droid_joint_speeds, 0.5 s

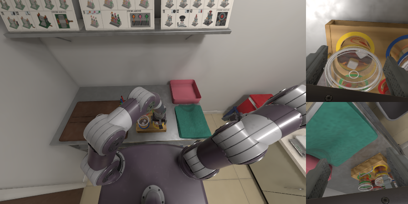R joints 66 21 28 95 23 51 -141, 262 -471 307, 19 31 -93, -85 53 1, 94. L joints -40 32 48 76 -5 22 37, 371 -63 160, 5 0 -100, 14 99 0, 93. Torso joints 904. Base. Camera 15 -6 931, 59 -2 -81, -4 -100 0

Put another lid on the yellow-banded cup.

[0.00, 0.00, 0.00, 0.00, 0.00, 0.00, 0.00, 0.00, 0.02, 0.05, -0.04, -0.04, 0.10, 0.08, -0.12, 0.00, 0.000, 0.000, 0.000, 0.000]
